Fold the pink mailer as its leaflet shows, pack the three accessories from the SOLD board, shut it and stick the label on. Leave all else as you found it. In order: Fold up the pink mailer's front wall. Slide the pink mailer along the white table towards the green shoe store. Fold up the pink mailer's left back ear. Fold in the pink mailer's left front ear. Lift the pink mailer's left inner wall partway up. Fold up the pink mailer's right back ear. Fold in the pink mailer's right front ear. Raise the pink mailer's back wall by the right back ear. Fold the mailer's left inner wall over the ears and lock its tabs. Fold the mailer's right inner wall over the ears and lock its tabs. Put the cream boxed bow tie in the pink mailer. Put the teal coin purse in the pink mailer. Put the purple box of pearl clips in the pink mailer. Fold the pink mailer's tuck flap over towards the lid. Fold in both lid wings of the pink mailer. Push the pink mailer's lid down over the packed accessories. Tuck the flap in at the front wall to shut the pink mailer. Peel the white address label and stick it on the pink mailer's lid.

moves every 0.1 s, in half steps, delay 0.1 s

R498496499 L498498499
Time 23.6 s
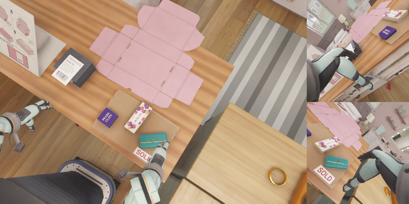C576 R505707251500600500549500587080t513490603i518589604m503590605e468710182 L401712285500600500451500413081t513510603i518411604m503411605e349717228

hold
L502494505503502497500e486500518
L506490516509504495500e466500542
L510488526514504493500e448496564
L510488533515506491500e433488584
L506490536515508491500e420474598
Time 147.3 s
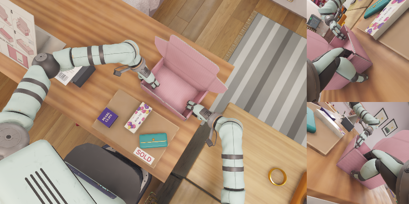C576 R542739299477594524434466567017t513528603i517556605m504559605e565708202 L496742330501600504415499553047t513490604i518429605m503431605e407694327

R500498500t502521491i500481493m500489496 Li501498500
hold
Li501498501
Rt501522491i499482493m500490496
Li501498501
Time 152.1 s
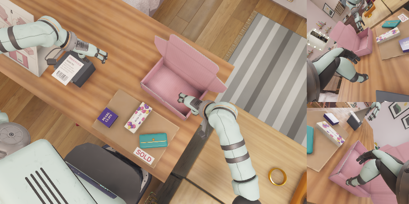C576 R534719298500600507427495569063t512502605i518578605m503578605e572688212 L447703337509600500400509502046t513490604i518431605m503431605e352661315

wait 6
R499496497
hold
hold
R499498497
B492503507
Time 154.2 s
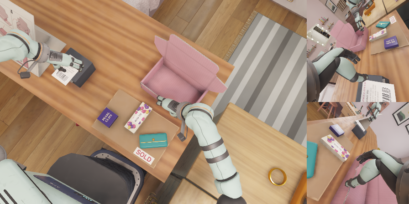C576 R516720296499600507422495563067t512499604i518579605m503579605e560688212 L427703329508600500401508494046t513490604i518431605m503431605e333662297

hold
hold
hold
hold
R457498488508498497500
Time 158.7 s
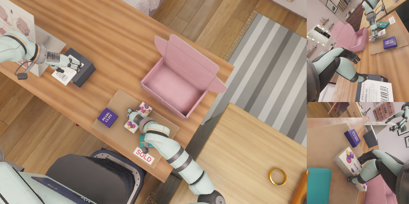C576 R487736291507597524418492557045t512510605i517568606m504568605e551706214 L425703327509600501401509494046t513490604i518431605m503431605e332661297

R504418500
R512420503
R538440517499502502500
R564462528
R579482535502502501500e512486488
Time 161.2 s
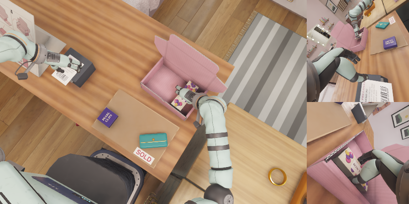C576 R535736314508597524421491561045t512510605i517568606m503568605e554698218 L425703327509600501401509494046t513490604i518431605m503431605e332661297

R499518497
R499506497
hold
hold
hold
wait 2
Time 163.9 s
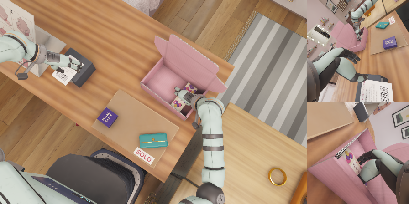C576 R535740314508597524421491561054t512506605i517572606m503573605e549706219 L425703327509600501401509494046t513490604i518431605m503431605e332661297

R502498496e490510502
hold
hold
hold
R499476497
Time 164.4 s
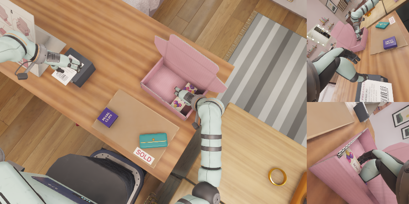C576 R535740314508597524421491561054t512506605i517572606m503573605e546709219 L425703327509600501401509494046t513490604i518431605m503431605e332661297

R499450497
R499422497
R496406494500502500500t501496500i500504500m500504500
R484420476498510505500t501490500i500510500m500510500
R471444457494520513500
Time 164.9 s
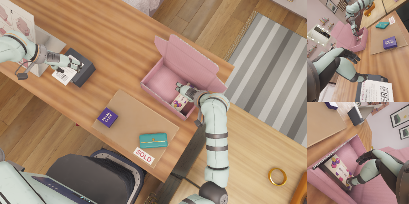C576 R533721312508597523423491564062t513502605i517577606m503576605e552701219 L425703327509600501401509494046t513490604i518431605m503431605e332661297

R462472442490526518500
R459492434489528519500
R458500431489530521500
R455502432489530521500e508512447
R455502434489530521500e505512450
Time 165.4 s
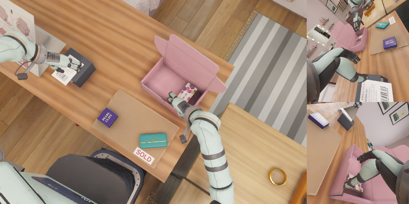C576 R523718296497599515443486581074t513496605i517582606m503582605e557700207 L425703327509600501401509494046t513490604i518431605m503431605e332661297

R457500433489530521500e506506450
R455500432489530521500
R455500432489530519500
R457502433489528519500
R458506436489528519500
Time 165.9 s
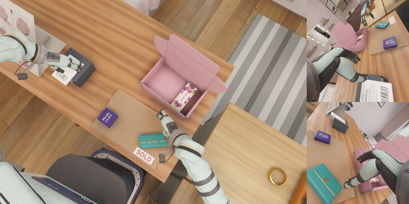C576 R510719278482598508472487595074t513496605i517582606m503582605e558702192 L425703327509600501401509494046t513490604i518431605m503431605e332661297

R468524449491522516500e486524461
R478542464493514512500
R485536478495508507500
R492520488497504503500
R498508495499502502500
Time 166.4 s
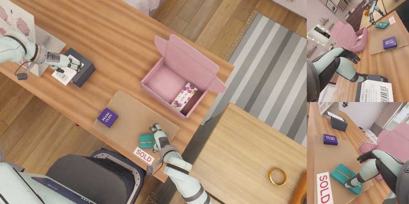C576 R502727267472596506488491599074t513496605i517582606m503582605e555707182 L425703327509600501401509494046t513490604i518431605m503431605e332662297

hold
hold
R499520497500502500500
R499542497500504500500
R499540497
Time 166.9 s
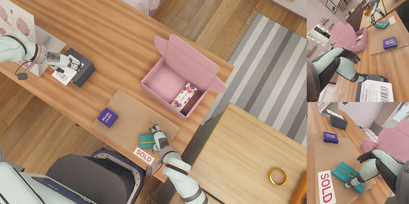C576 R502732267471596506491491599074t513496605i517582606m503582605e552711179 L425703327509600501401509494046t513490604i518431605m503431605e332661297

R499530497
R501526498
R501522498
R498510499
R499502497
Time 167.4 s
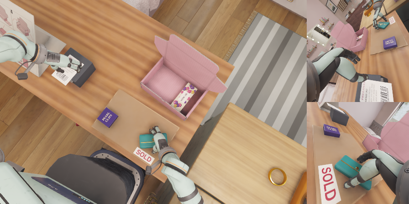C576 R502739267472596506491491599074t513496605i517582606m503582605e550715177 L425703327509600501401509494046t513490604i518431605m503431605e332661297

hold
hold
Rt500502500i500499500m500497500
Rt500507500i500493500m500492500
Rt500510500i500490500m500488500
Rt499510500i500490500m500490500
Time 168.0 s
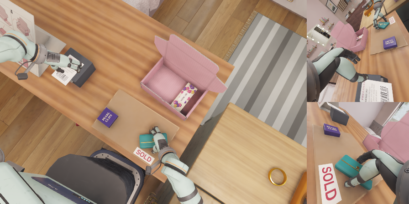C576 R502740267472596506491491599062t513501605i517576606m503575605e549715177 L425703327509600501401509494046t513490604i518431605m503431605e332661297

Rt499508500i500497500m500495500
Rt500502500i500497500m500497500
Rt500502500i500497500
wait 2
Rt500502500
Rm500498500
Rt500506499i500496499m500497499
Rt500510499i500494499m500495499
Rt500510499i500493499m500495499
Ri500494500m500494500
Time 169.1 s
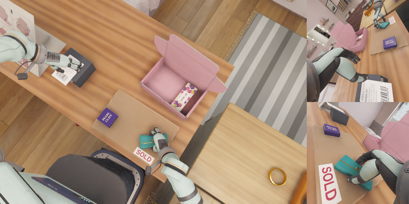C576 R502740267472596506491491599043t513511604i517567605m503567605e549715176 L425703327509600501401509494046t513490604i518431605m503431605e332661297

Rt500505500
Rt500503500i500497500
Rm500497500
R500490500t500502500
R500460500t500501500
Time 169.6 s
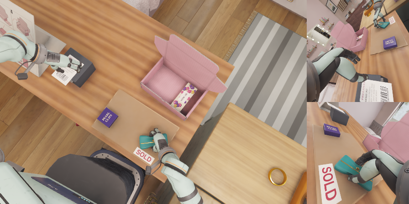C576 R502739267472596506491491599039t513513605i517564605m504564605e550715177 L425703327509600501401509494046t513490604i518431605m503431605e332662297

R500426500
R501412507500504500500i500499500e533458540
R504414521500510500500e527462553
R509440550500520500500e513478571
R516470579500530500500t500502500
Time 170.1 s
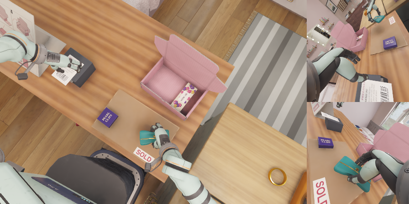C576 R503720271472596508497491600040t513511605i517564605m504563605e556706185 L425703327508600501401509494046t513490604i518431605m503431605e332662297

R518490593500536500500
R517498595500538500500
R518500593503538499500
R518500593503538499500e463514580
R518500593503538499500e458512582
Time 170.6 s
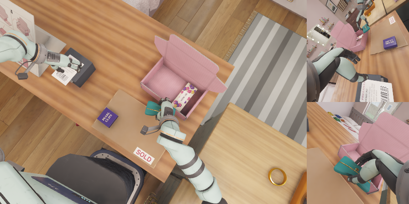C576 R509719298476596516530492595040t513511605i517564605m504563605e553706209 L425703327508600501401508494046t513490604i518431605m503431605e332661297

R516500592503538499500
R517500586501534498500
R514500574501530498500
R509500550503522499500
R507500525503512499500
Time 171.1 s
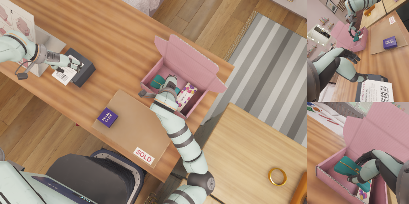C576 R513719321482596522558492581040t513511605i517564605m504563605e542706230 L425703327509600501401509494046t513490604i518431605m503431605e332661297

R503500508
hold
hold
hold
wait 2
R502522496
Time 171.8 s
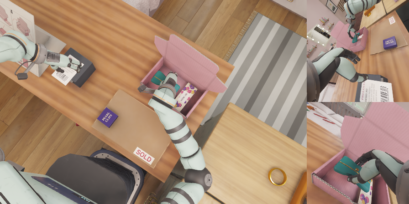C576 R514720324484596524561491579040t513511605i517564605m504563605e540706232 L425703327509600501401509494046t513490604i518431605m503431605e332661297

R503548499
R503558499499500502500
R501558498
R499552497
R500544496
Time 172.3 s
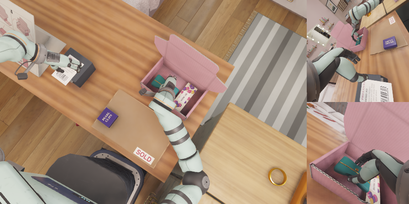C576 R514732324483596523561492579040t513511605i517564605m504563605e538711229 L425703327509600501401509494046t513490604i518431605m503431605e332661297

R500534496
R501520498
R501508498
hold
hold
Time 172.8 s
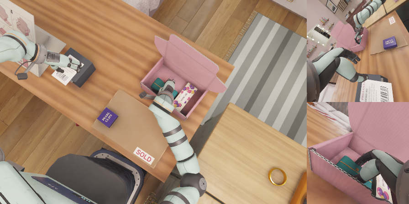C576 R514741324483596523561492579040t513511605i517564605m504563605e537714227 L425703327509600501401509494046t513490604i518431605m503431605e332661297

hold
Rt500501500i500501500m500499500
Rt500498500i500505500m500504500
Rt500494500i500509500m500510500
Rt500493500i500509500m500511500
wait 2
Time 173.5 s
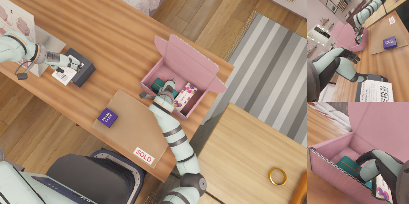C576 R514741324483596523561492579056t513505605i517574605m503574606e537714227 L425703327509600501401509494046t513490604i518431605m503431605e332661297

hold
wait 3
R502476496e506488507
R502450496e510478513
R499422497e509472519
R497402497500498500500t500497500i500504500m500504500e508466526
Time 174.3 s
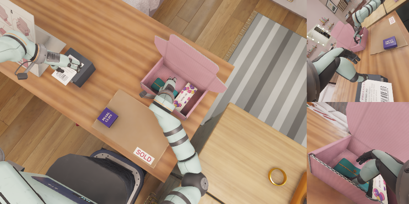C576 R514736324483596523561492579059t513503605i517574605m503575605e538712228 L425703327509600501401509494046t513490604i518431605m503431605e332661297

R483418488501488494500t500491500i500510500m500509500e510470517
R468446479502476490500t500491500i500508501m500509500
R459472473501468487500i500506500
R456490472502466486500
R454496471504466486500
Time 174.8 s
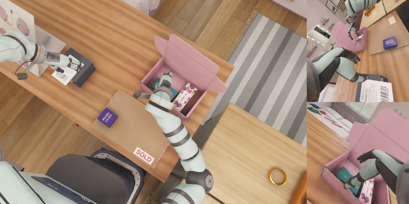C576 R506718320487597522544486589077t512494605i517584606m503584606e541706231 L425703327509600501401509494046t513490604i518431605m503431605e332661297

R454498471502466486500m500501500
R454500471502464486500
R454498471503464488500
R455498469501464487500
R456498470502466486500
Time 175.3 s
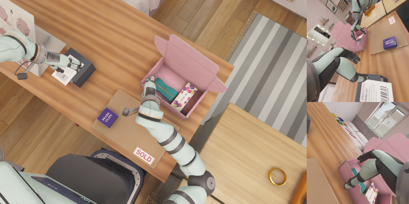C576 R495718313493597521513480597078t512494605i517585606m503585606e542706229 L425703327509600501401509494046t513490604i518431605m503431605e332661297

R456498472502466486500
R454498471502466486500
R454498471504464486500
R454498471503464488500
R455498469501466487500
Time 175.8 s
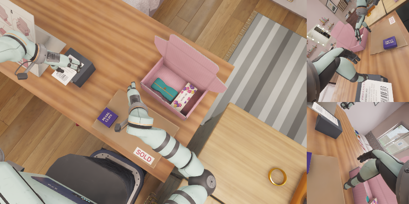C576 R481719305500597522474478594078t512494605i517585606m503585606e543704230 L425703327509600501401509494046t513490604i518431605m503431605e332661297

R455498469502466486500
R456496472502464486500
R454498471502464486500
R455498469502466486500
R455498469501466487500
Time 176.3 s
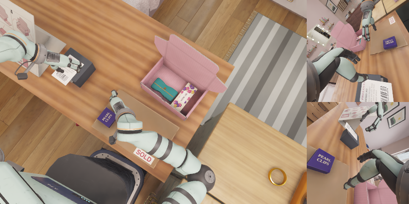C576 R469719298506597525444482581078t512494605i517585606m503585606e541702234 L425703327509600501401509494046t513490604i518431605m503431605e332661297

R455500469501466487500
R456504470503466488500
R467524477502472490500
R477540483501480492500
R485534489500488496500
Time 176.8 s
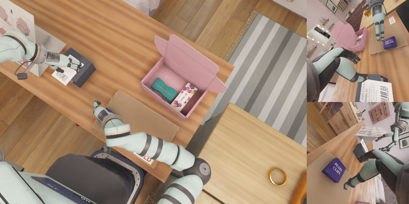C576 R457723291510595530419490558078t512494605i517585606m503585606e537702238 L425703327509600501401509494046t513490604i518431605m503431605e332661297

R492518492501494498500
R498506495
hold
hold
R502520496500502500500
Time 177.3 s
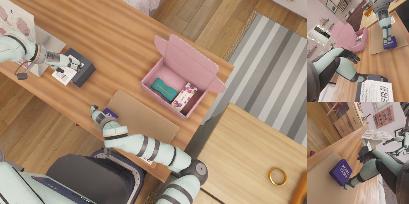C576 R455727290510595530417491554078t512494605i517585606m503585606e536704237 L425703327509600501401509494046t513490604i518431605m503431605e332661297

R502540495500504500500
R501540494500504500500
R500532496
R500524496
R502520496
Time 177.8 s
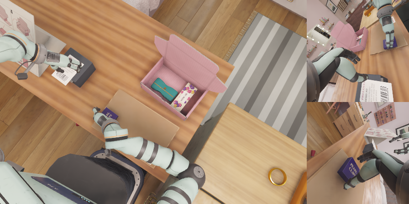C576 R455736289511595530418491556078t512494605i517585606m503585606e535710234 L425703327509600501401509494046t513490604i518431605m503431605e332661297

R501512498
hold
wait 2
Rt500504500i500496500m500496500
hold
Rt500504500i500496500m500496500
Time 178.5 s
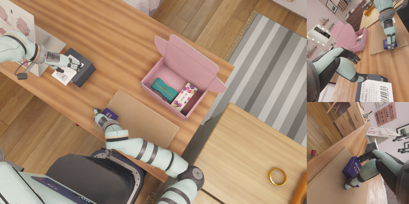C576 R455739289511595530418491556074t513496605i517582606m503583606e535711232 L425703327509600501401509494046t513490604i518431605m503431605e332661297

Rt500503500i500497500m500496500
Rt500504500i500497500m500496500
Ri500497500m500495500
Rt500503500i500497500m500495500
Rt500503500i500497500m500495500
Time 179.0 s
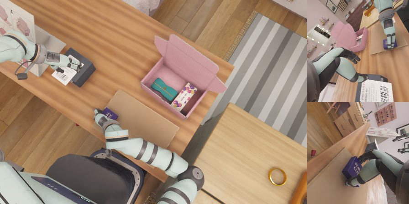C576 R455739289511595530418491556062t513502605i517577606m503576606e535711232 L425703327509600501401509494046t513490604i518431605m503431605e332661297

Rt500503500i500497500m500495500
Rt500499500i500497500m500500499
Ri500497500m500501500
Ri500497500
Rt500503500i501500500m500498500
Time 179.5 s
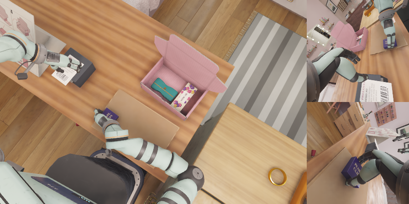C576 R455739289511595530418491556061t513501605i517574606m503575605e535711232 L425703327509600501401509494046t513490604i518431605m503431605e332661297

Rt500507500i500499500m500497500
hold
Ri500498500m500497500
Ri500497500
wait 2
R502460496
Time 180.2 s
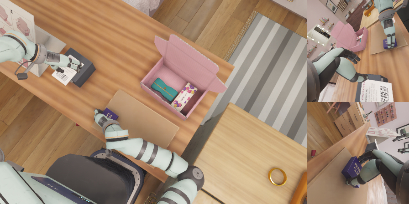C576 R455739289511595530418491556058t513503605i518574605m503574605e535711232 L425703327509600501401509494046t513490604i518431605m503431605e332661297

R503424499
R507414503
R516418507
R542440523500502500500
R567464540
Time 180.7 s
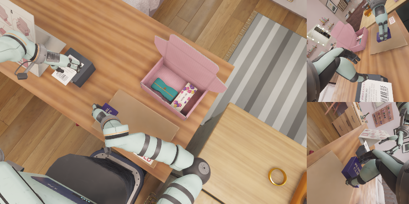C576 R460720292511595530418492557058t513503605i518574605m503574605e540698238 L425703327509600501401509494046t513490604i518431605m503431605e332661297

R580484551e535484474
R586496553500502500500
R586500553
R586498553502504501500
R584500552
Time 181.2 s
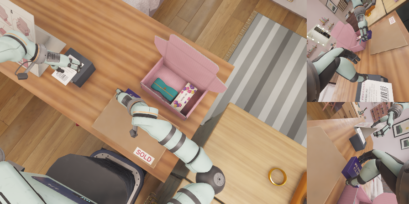C576 R483719307511595529419491558058t513503605i518574605m503574605e548694232 L425703327509600501401509494046t513490604i518431605m503431605e332661297

R584500552
R586498553501502498500
R585498555501504498500
R585500555
R584500552
